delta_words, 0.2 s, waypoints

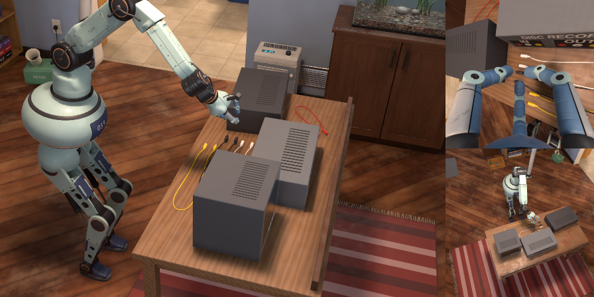R 80 1121 1763, 57 74 36, -47 65 -60, 21, tips 0 -21 146, 15 8 145, -15 8 145. Base. Camera 1307, 2 58 81, 100 -3 0

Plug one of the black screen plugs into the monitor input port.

R right 3 down 44 away 28 tipaway 9 ccw 13 open 8t500498501i505503501m495503501 B500500500
